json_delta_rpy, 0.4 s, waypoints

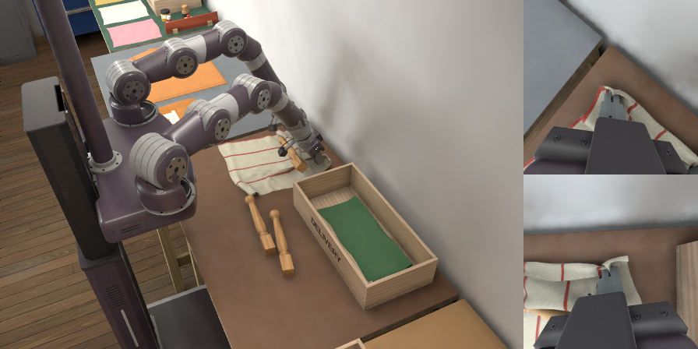R 602 75 836, 41 6 -91, 15 -99 0, 2. L 601 289 832, 35 20 -91, 49 -87 0, 2. Base. Camera -5 -1073 1923, 25 71 -66, 92 -38 -6

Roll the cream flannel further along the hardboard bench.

{"right": {"position": {"x": 0.1, "y": -0.2, "z": 0.5}, "grip": 0.00}, "left": {"position": {"x": 0.8, "y": 0.6, "z": 0.8}, "rotation": {"roll": 0.1, "pitch": -0.4, "yaw": 0.5}, "grip": 0.00}, "base": {"forward": -0.3, "left": 0.0, "turn_left": 0.0}}
